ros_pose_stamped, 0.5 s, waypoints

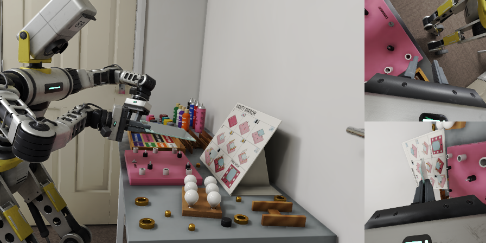R 458 -20 181, 91 39 -16, -15 -6 -99, 3. L 313 235 120, -19 -44 -88, -92 40 0, 36. Base. Camera 762 -1142 430, -16 97 -18, 98 18 8
right_pose: {position: {x: 0.4578, y: -0.0196, z: 0.1810}, orientation: {x: -0.635, y: 0.422, z: -0.356, w: 0.540}}
right_gripper: {position: 0.0032}
left_pose: {position: {x: 0.3126, y: 0.2353, z: 0.1196}, orientation: {x: 0.531, y: -0.811, z: 0.133, w: 0.207}}
left_gripper: {position: 0.0358}
base: {forward: 0.0000, left: 0.0000, turn_left: 0.000}

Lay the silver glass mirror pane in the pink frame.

right_pose: {position: {x: 0.4486, y: -0.0204, z: 0.1775}, orientation: {x: -0.629, y: 0.423, z: -0.362, w: 0.542}}
right_gripper: {position: 0.0000}
left_pose: {position: {x: 0.3126, y: 0.2352, z: 0.1198}, orientation: {x: 0.531, y: -0.811, z: 0.133, w: 0.207}}
